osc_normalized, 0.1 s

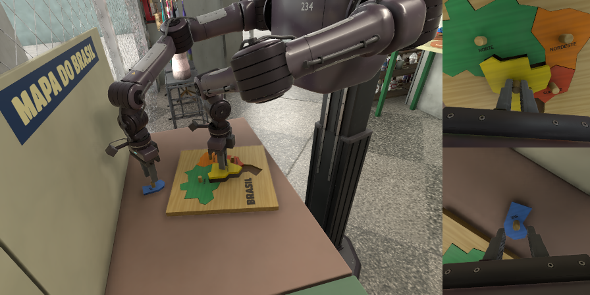R 575 -166 877, -1 0 -100, 30 -95 0, 36. L 342 -90 878, 0 0 -100, -72 -69 0, 12. Base. Camera 614 534 1382, -34 -77 -54, -89 45 -9

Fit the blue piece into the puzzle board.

[0.002, 0.000, -0.019, 0.000, 0.000, 0.000, 0.35, 0.000, -0.001, -0.016, 0.000, 0.000, 0.000, 0.99, 0.000, 0.000, 0.000]
